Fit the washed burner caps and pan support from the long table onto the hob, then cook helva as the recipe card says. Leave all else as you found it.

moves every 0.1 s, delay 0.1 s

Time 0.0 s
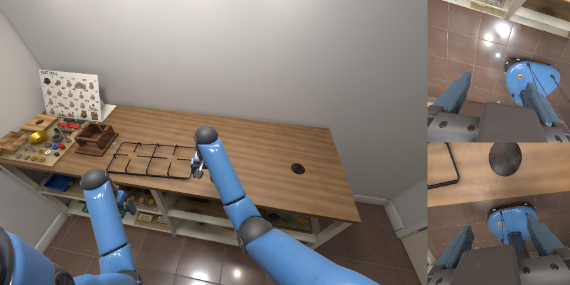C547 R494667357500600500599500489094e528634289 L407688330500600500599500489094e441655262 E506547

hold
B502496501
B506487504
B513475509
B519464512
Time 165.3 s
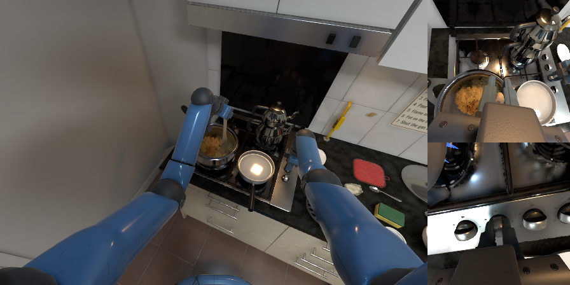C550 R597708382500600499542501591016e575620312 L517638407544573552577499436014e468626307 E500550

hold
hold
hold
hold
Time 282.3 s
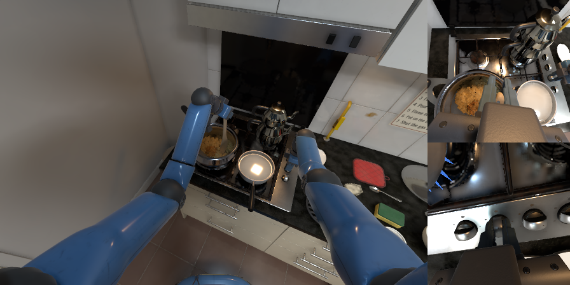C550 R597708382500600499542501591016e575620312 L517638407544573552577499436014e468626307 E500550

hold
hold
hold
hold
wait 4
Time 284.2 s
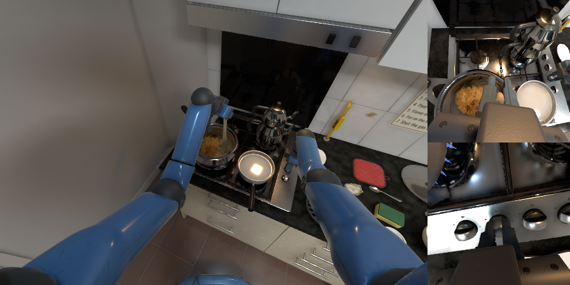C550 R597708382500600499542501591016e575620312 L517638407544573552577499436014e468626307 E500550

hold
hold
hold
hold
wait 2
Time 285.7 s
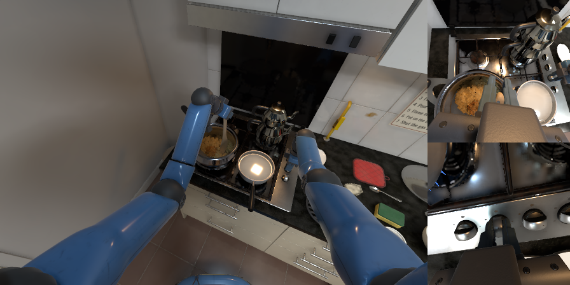C550 R597708382500600499542501591016e575620312 L517638407544573552577499436014e468626307 E500550

hold
hold
hold
hold
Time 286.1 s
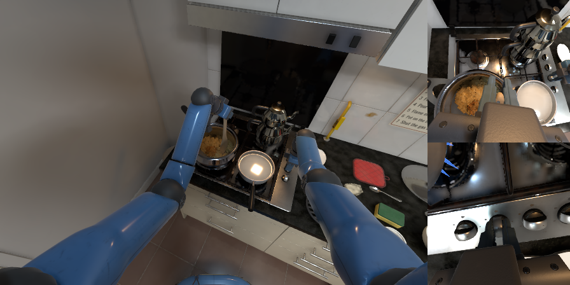C550 R597708382500600499542501591016e575620312 L517638407544573552577499436014e468626307 E500550

hold
hold
hold
hold
hold
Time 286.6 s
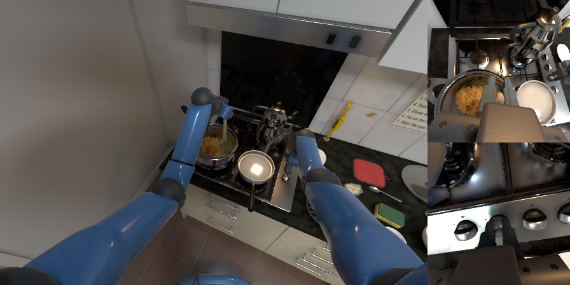C550 R597708382500600499542501591016e575620312 L517638407544573552577499436014e468626307 E500550

hold
hold
hold
hold
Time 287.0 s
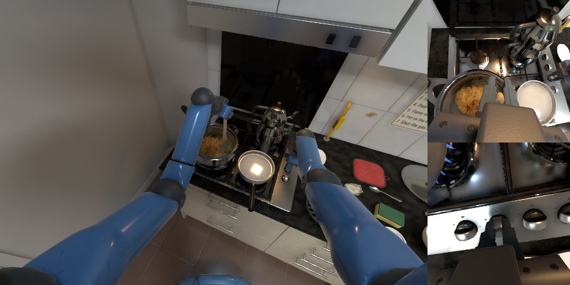C550 R597708382500600499542501591016e575620312 L517638407544573552577499436014e468626307 E500550

hold
hold
hold
hold
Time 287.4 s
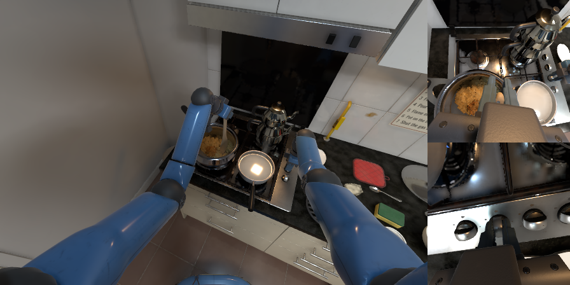C550 R597708382500600499542501591016e575620312 L517638407544573552577499436014e468626307 E500550

hold
hold
hold
hold
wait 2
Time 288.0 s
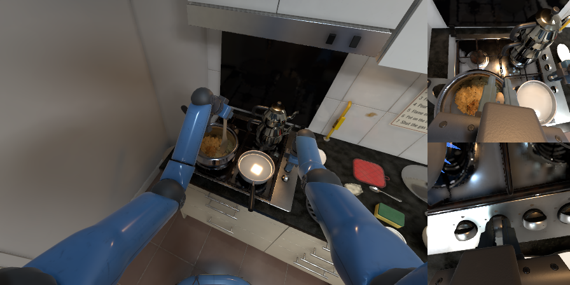C550 R597708382500600499542501591016e575620312 L517638407544573552577499436014e468626307 E500550

hold
hold
hold
hold
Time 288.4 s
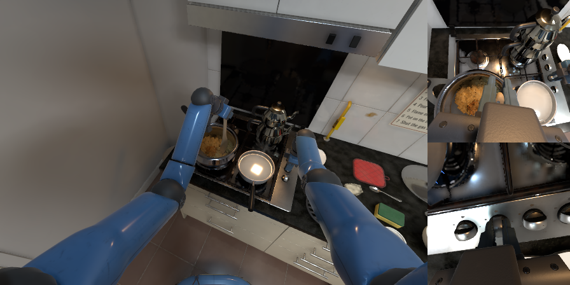C550 R597708382500600499542501591016e575620312 L517638407544573552577499436014e468626307 E500550

hold
hold
hold
hold
hold
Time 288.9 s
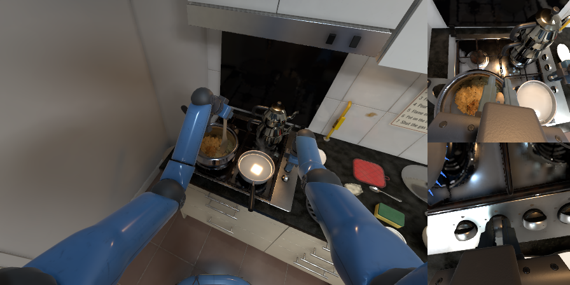C550 R597708382500600499542501591016e575620312 L517638407544573552577499436014e468626307 E500550

hold
hold
hold
hold
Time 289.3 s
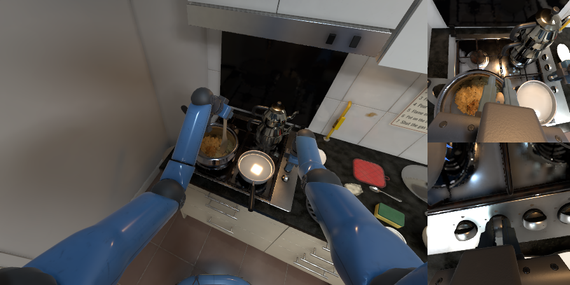C550 R597708382500600499542501591016e575620312 L517638407544573552577499436014e468626307 E500550

hold
hold
hold
hold
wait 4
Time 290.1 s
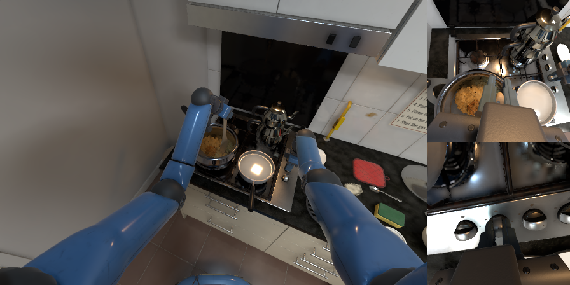C550 R597708382500600499542501591016e575620312 L517638407544573552577499436014e468626307 E500550

hold
hold
hold
hold
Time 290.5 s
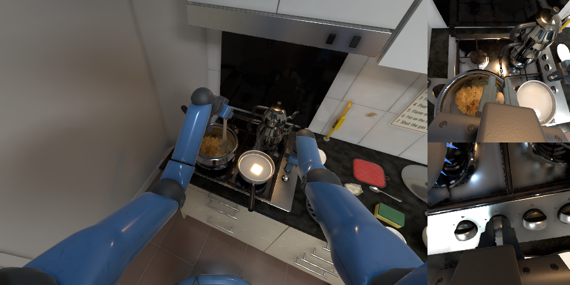C550 R597708382500600499542501591016e575620312 L517638407544573552577499436014e468626307 E500550

hold
hold
hold
hold
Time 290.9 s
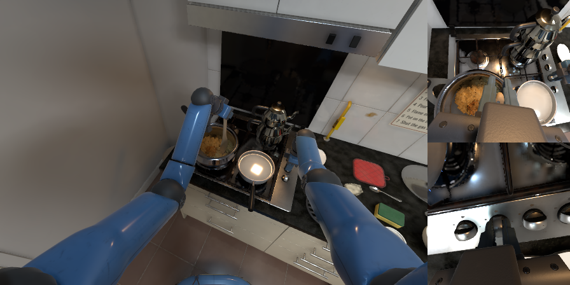C550 R597708382500600499542501591016e575620312 L517638407544573552577499436014e468626307 E500550

hold
hold
hold
hold
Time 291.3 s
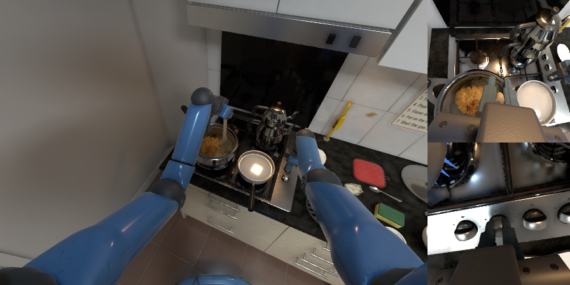C550 R597708382500600499542501591016e575620312 L517638407544573552577499436014e468626307 E500550

hold
hold
hold
hold
hold
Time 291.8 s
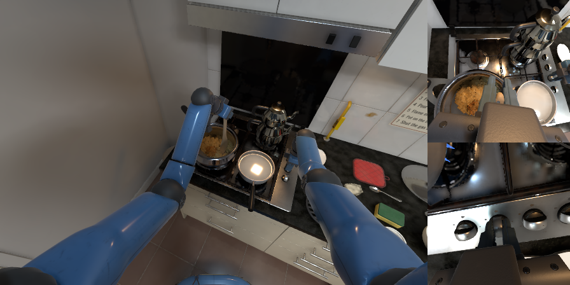C550 R597708382500600499542501591016e575620312 L517638407544573552577499436014e468626307 E500550

hold
hold
hold
hold
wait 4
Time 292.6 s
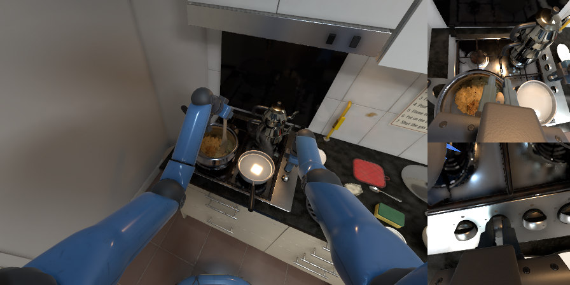C550 R597708382500600499542501591016e575620312 L517638407544573552577499436014e468626307 E500550

hold
hold
hold
hold
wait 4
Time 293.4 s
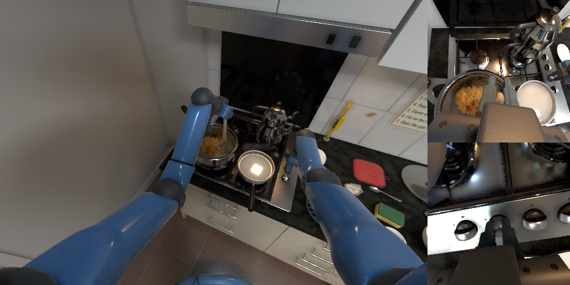C550 R597708382500600499542501591016e575620312 L517638407544573552577499436014e468626307 E500550

hold
hold
hold
hold
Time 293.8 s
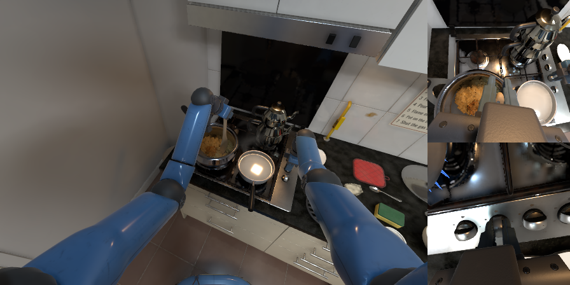C550 R597708382500600499542501591016e575620312 L517638407544573552577499436014e468626307 E500550

hold
hold
hold
hold
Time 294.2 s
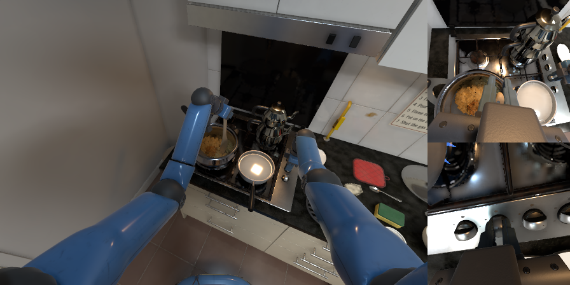C550 R597708382500600499542501591016e575620312 L517638407544573552577499436014e468626307 E500550

hold
hold
hold
hold
hold
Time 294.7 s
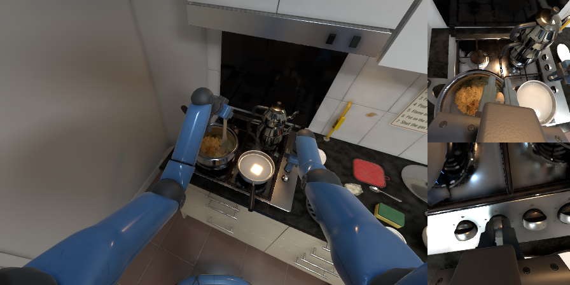C550 R597708382500600499542501591016e575620312 L517638407544573552577499436014e468626307 E500550

hold
hold
hold
hold
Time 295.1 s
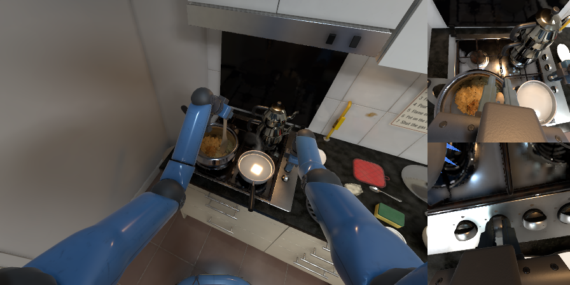C550 R597708382500600499542501591016e575620312 L517638407544573552577499436014e468626307 E500550

hold
hold
hold
hold
hold
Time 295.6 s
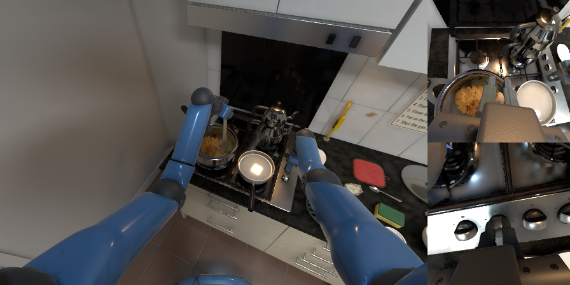C550 R597708382500600499542501591016e575620312 L517638407544573552577499436014e468626307 E500550

hold
hold
hold
hold
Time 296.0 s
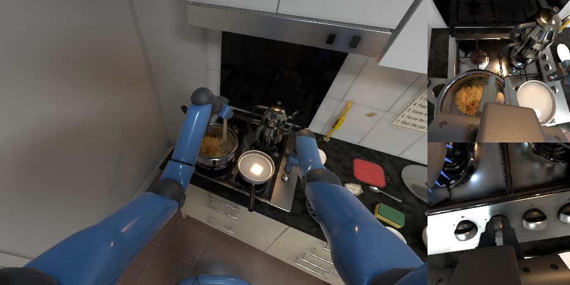C550 R597708382500600499542501591016e575620312 L517638407544573552577499436014e468626307 E500550

hold
hold
hold
hold
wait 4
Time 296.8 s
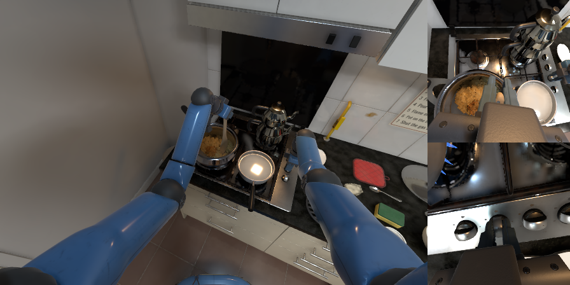C550 R597708382500600499542501591016e575620312 L517638407544573552577499436014e468626307 E500550

hold
hold
hold
hold
hold
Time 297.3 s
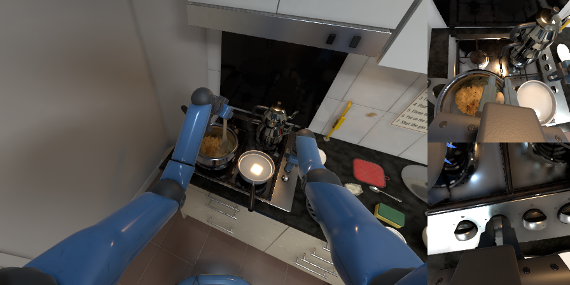C550 R597708382500600499542501591016e575620312 L517638407544573552577499436014e468626307 E500550

hold
hold
hold
hold
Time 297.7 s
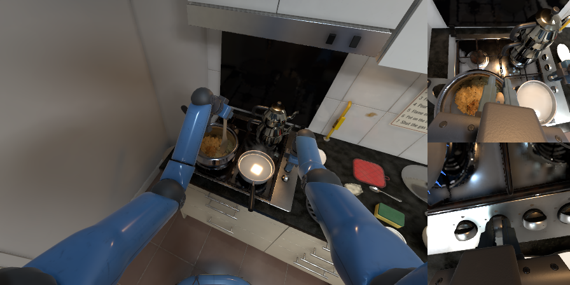C550 R597708382500600499542501591016e575620312 L517638407544573552577499436014e468626307 E500550

hold
hold
hold
hold
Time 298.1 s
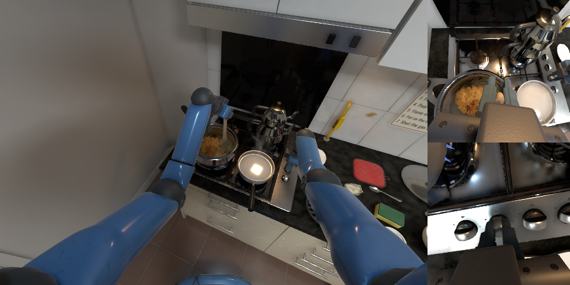C550 R597708382500600499542501591016e575620312 L517638407544573552577499436014e468626307 E500550

hold
hold
hold
hold
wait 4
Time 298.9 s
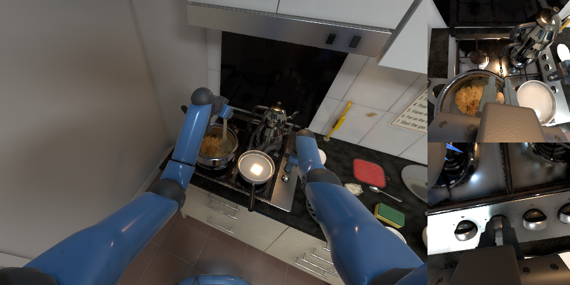C550 R597708382500600499542501591016e575620312 L517638407544573552577499436014e468626307 E500550

hold
hold
hold
hold
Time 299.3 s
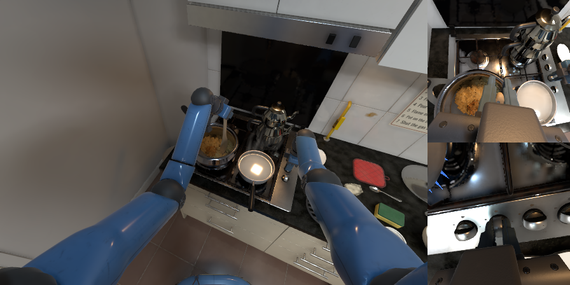C550 R597708382500600499542501591016e575620312 L517638407544573552577499436014e468626307 E500550

hold
hold
hold
hold
hold
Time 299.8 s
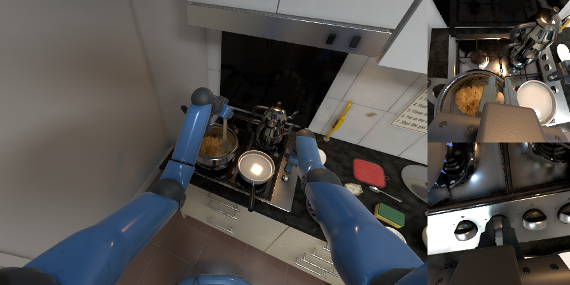C550 R597708382500600499542501591016e575620312 L517638407544573552577499436014e468626307 E500550

hold
hold
hold
hold
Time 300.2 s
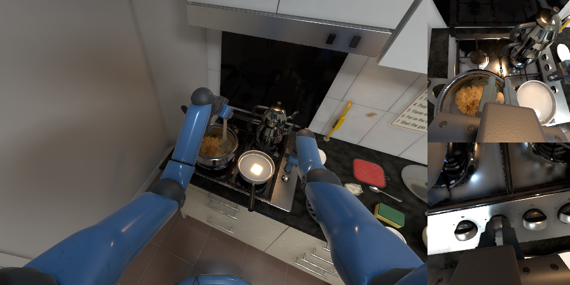C550 R597708382500600499542501591016e575620312 L517638407544573552577499436014e468626307 E500550

hold
hold
hold
hold
hold
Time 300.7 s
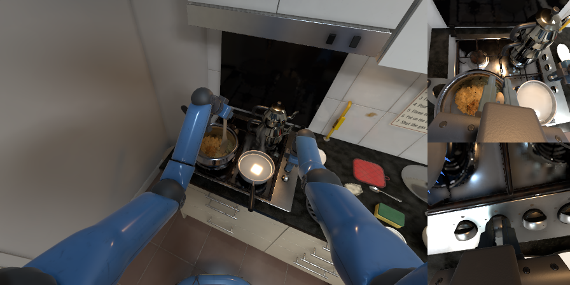C550 R597708382500600499542501591016e575620312 L517638407544573552577499436014e468626307 E500550

hold
hold
hold
hold
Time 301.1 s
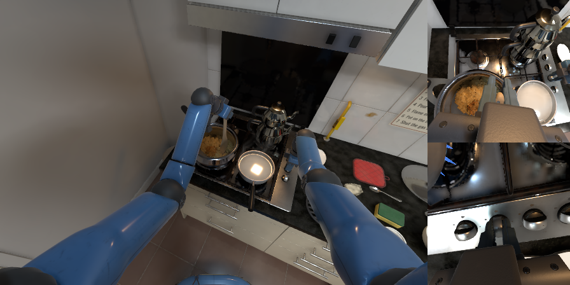C550 R597708382500600499542501591016e575620312 L517638407544573552577499436014e468626307 E500550

hold
hold
hold
hold
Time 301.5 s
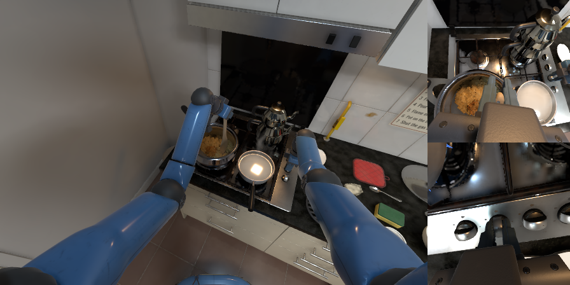C550 R597708382500600499542501591016e575620312 L517638407544573552577499436014e468626307 E500550

hold
hold
hold
hold
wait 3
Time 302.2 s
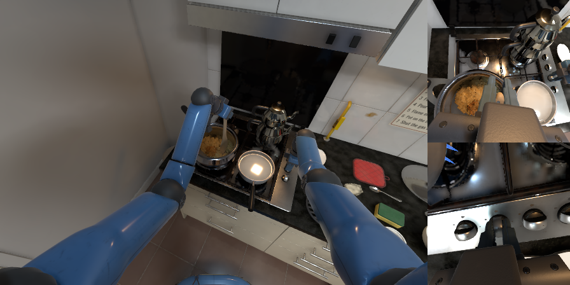C550 R597708382500600499542501591016e575620312 L517638407544573552577499436014e468626307 E500550

hold
hold
hold
hold
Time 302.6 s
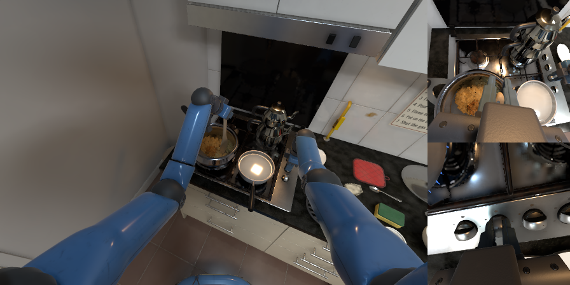C550 R597708382500600499542501591016e575620312 L517638407544573552577499436014e468626307 E500550

hold
hold
hold
hold
hold
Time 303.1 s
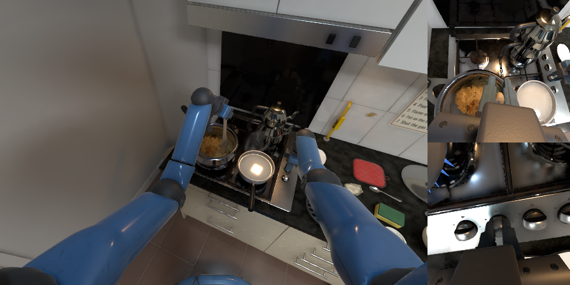C550 R597708382500600499542501591016e575620312 L517638407544573552577499436014e468626307 E500550

hold
hold
hold
hold
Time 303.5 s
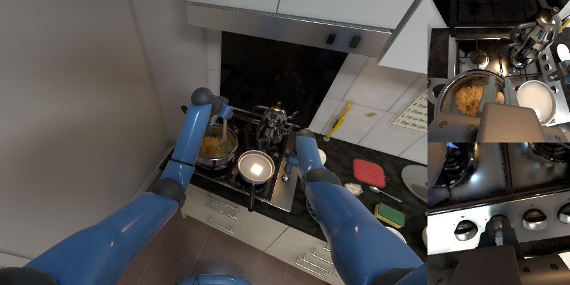C550 R597708382500600499542501591016e575620312 L517638407544573552577499436014e468626307 E500550

hold
hold
hold
hold
hold
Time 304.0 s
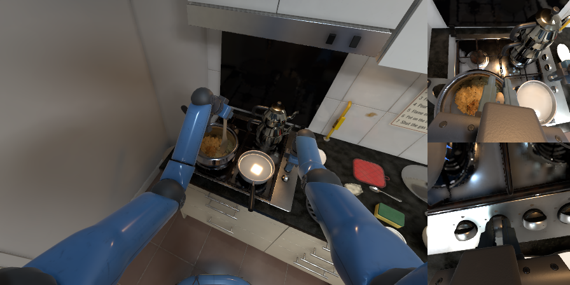C550 R597708382500600499542501591016e575620312 L517638407544573552577499436014e468626307 E500550

hold
hold
hold
hold
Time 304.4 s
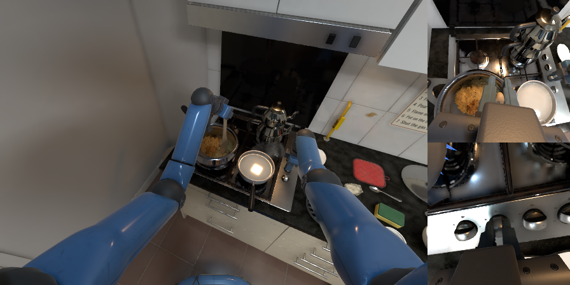C550 R597708382500600499542501591016e575620312 L517638407544573552577499436014e468626307 E500550

hold
hold
hold
hold
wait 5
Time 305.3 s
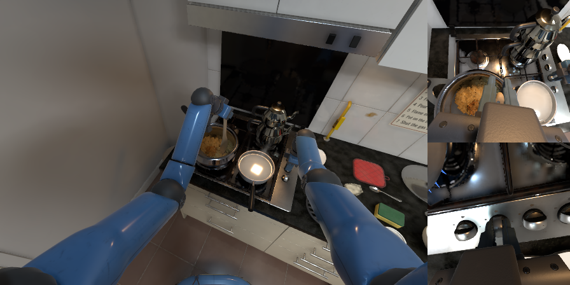C550 R597708382500600499542501591016e575620312 L517638407544573552577499436014e468626307 E500550

hold
hold
hold
hold
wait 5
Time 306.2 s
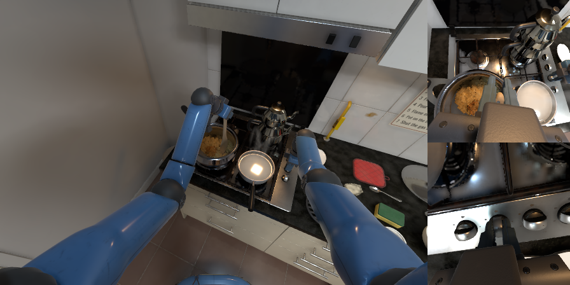C550 R597708382500600499542501591016e575620312 L517638407544573552577499436014e468626307 E500550

hold
hold
hold
hold
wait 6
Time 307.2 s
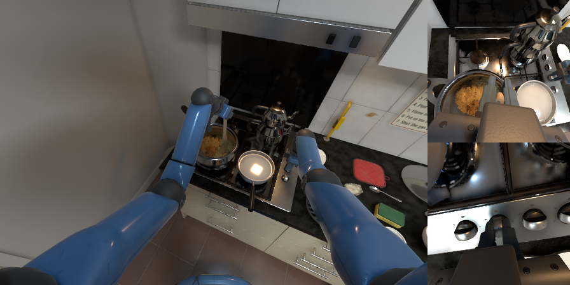C550 R597708382500600499542501591016e575620312 L517638407544573552577499436014e468626307 E500550

hold
hold
hold
hold
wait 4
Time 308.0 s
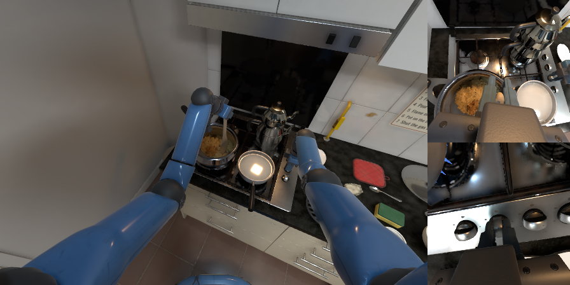C550 R597708382500600499542501591016e575620312 L517638407544573552577499436014e468626307 E500550

hold
hold
hold
hold
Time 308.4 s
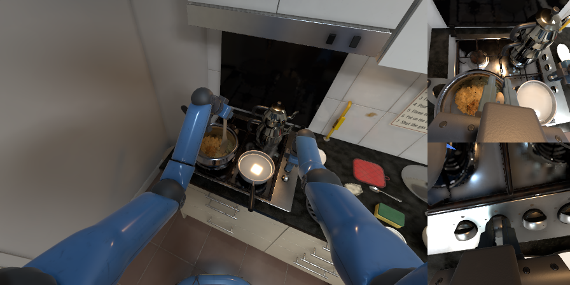C550 R597708382500600499542501591016e575620312 L517638407544573552577499436014e468626307 E500550

hold
hold
hold
hold
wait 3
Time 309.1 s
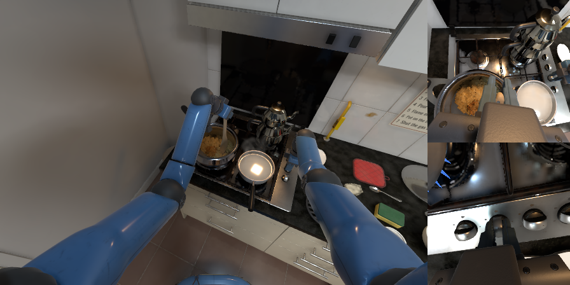C550 R597708382499600499542501591016e575620312 L517638407544573552577499436014e468626307 E500550

hold
hold
hold
hold
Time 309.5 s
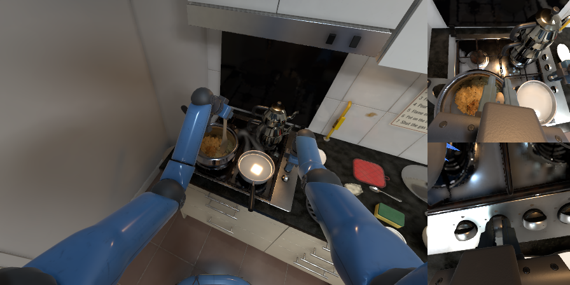C550 R597708382499600499542501591016e575620312 L517638407544573552577499436014e468626307 E500550

hold
hold
hold
hold
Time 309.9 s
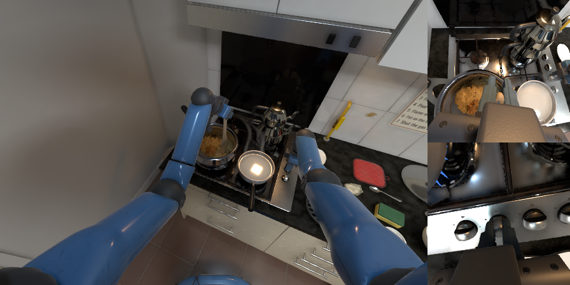C550 R597708382499600499542501591016e575620312 L517638407544573552577499436014e468626307 E500550

hold
hold
hold
hold
hold
